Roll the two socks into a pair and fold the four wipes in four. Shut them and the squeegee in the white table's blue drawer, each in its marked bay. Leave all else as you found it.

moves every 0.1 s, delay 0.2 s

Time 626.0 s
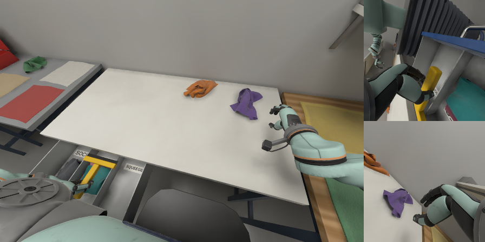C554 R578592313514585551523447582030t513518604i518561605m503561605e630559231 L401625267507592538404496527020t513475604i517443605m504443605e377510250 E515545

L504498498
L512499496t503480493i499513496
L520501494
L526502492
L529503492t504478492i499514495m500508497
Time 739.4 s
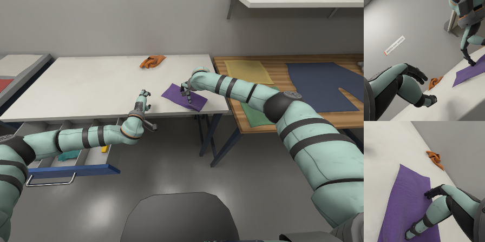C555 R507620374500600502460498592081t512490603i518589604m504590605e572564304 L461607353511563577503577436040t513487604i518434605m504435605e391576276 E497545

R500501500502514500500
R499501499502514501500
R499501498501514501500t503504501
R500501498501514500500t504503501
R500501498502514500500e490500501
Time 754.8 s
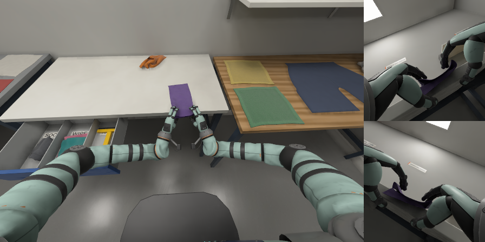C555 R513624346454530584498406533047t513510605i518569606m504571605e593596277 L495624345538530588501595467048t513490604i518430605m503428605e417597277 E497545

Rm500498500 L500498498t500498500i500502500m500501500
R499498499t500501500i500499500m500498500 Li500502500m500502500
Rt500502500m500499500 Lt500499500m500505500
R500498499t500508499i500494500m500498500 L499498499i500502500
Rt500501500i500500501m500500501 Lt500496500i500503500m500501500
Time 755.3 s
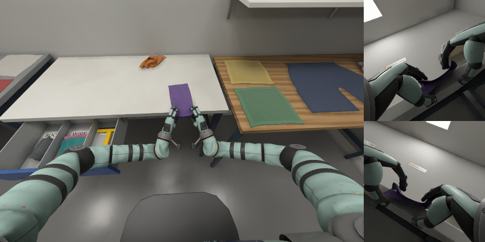C555 R513624345454530584498406533042t513512604i518566605m504567605e593596277 L495624345538530588501595467041t513486605i518434605m504431605e417597277 E497545

R500498499t500507499i500496500m500497500 L500498499t500501500i500501500m500501500
Rt500500501i500499500 Lt500498500i500503500m500503500
R500498499t500501501i500498500m500499500 L500498498t500498500m500501500
R500498498t500506499i500495499m500497499 Lt501491499i500506499m500502500
Rt500499500i500501500m500498500 Lt500498500i500501500
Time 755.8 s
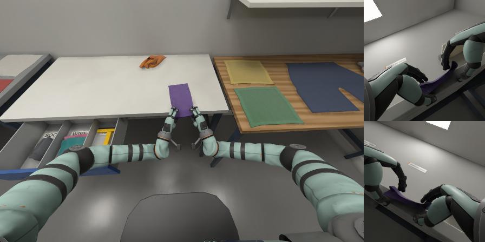C555 R513623345454530584498406533032t513519604i518561605m504564605e593596277 L495624344538530588501595467036t513485605i518437605m504435605e417597277 E497545

Ri500502500 L500498499t500501500i500499500m500502500
Rt500497501i500502501m500498501 Lt499502500i500499500m500502500
Rt500499500m500498500 Lm500502500
Ri500499500
hold
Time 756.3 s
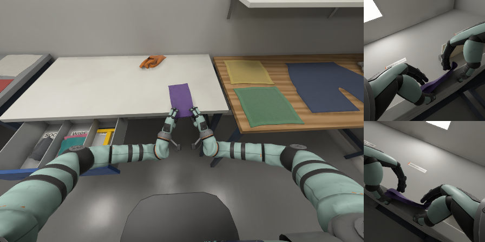C555 R513623345454530584498406533031t513518605i518562605m504562605e593596277 L495624344538530588501595467030t513482604i518439605m504438605e417597277 E497545

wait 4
R500497499t500501500i500499500 L500498498t500498500i500501500
Rt500507499i500496499m500498499 L500497498t501490498i500506499m500503499
R500497499t500504500i500496500m500496500 L499497498t502483496i500510498m500505499
R499497498t500503500i500498500m500499500 L499496498t502483495i500511497m500507498
R499497498t500499501m500500501 L500496498t501488496i500508498m500506499
R500497498t500503500i500496500m500496500 L500497498t500493498i500505499m500505499
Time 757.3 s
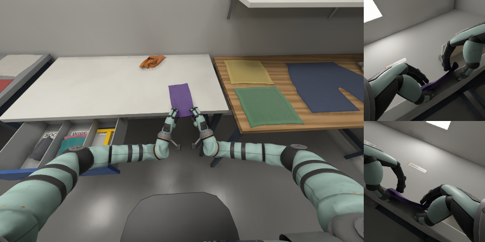C555 R513623345454530584498406533024t513522604i518558605m504559605e594596277 L495623344538530588501595467017t513473603i518445604m504442604e416597277 E497545

R500496499t500504500 L500497498i500504500m500504500
R500496499t500505500i500496500m500495500 L500497498t500496499i499505499
Rt500504500i500496500m500495500 L500497498t500494499i499506499m500504500
R500497498t500504500i500496500m500495500 L500496497t500493498i499506498
Rt500504500i500496500m500495500 Lt500492498i500507498m500504499
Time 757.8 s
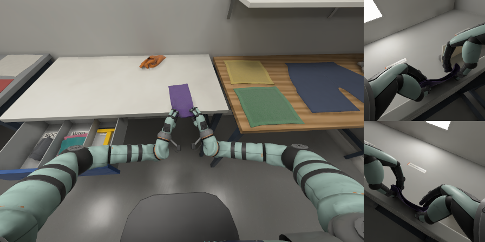C555 R513622345454530584498406533016t513525604i518553605m504554605e594595277 L495622343538530588501595467001t514464600i518451603m504449604e416597277 E497545

R500497499t500504500i500496500m500495500e499497504 L499497498t501492497i500509497m500504499
Rt500504499i500497499m500499499
R499497499t501511496i500493497m500496498 Lt501491497m500504499
Rt502517493i499489495m500494497 L500498499i500510497
Lt500490496m500504499
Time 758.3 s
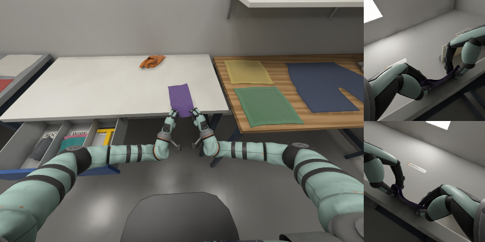C555 R513621345454530584498406533004t513531604i518548605m504548605e594594278 L495621342538530588501595467000t514463601i517451604m504451604e415597277 E497545

R500498499t501515494 L500498499
Lt500489495i499511496m500504498
Lm500505498
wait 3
R500491502497500500500 L499491503497500499500
R500482506492500499500 L498482507492499499500e492486509
R500474509488501499500 L498474510488499500500e489478512
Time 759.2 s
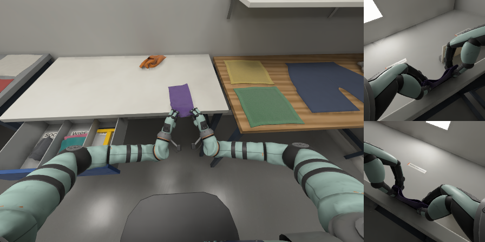C555 R513621344454530584498406533000t513534603i517546604m504545604e594594278 L495621342538530588501595467000t514463602i518452605m503453604e415597277 E497545

R500469510486501499500 L498468511486499500500i499511496e487475512
R500466510485501499500 L498465510485499500500e488474512
R499465509484501499500 L498464510484500499500t500488495e489473512
R499464509484500499500 L499464510484500499500e491471513
R500464509484500499500 L499464509484500499500e494469513
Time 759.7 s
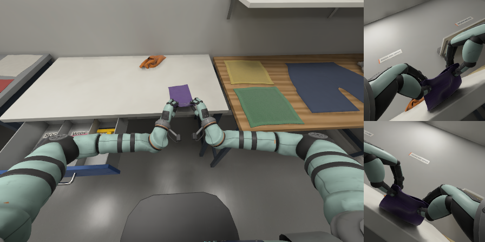C555 R513608349456549575498415553000t513534603i517546604m504545604e600583282 L494608348537549579503585447000t514463602i518452605m503454604e409586283 E497545

R500464508484500499500 L499464507484500499500e495468512
R500463506484500499500 L499463506484500499500i499512496e497466512
R500464503485500499500 L499463504485500500500e498465511
R500463501486500499500 L499462502486500500500t500487494e499464509
R500461498487500499500 L499462498487500499500i498512495m501504499e499465507
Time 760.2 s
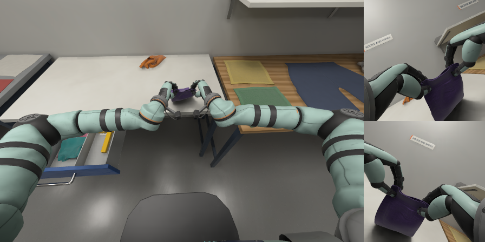C555 R513590354457570557496435576000t513534603i517546604m504545604e603563289 L494590352538570561504565424000t514464602i518452605m503454604e406568289 E497545

R500461496488500499500 L500462495489500499500e500466506
R500461493489500499500 L500461493490500500500e501467504
R500462491490500500500 L500461491490500500500t501486494e501468502
R500469491493500500500 L500469491492500499500e501475501
R500478493495500499500 L500479493495500500500
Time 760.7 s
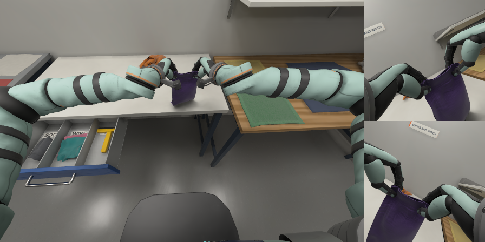C555 R513570352458582539495455589000t513535603i517546604m504545604e604541291 L494569351539581543504546411000t514464603i518453605m504455604e405549293 E497545

R500488496 L499488496497500500500
R500496499499500500500
hold
L500499499
R500498498
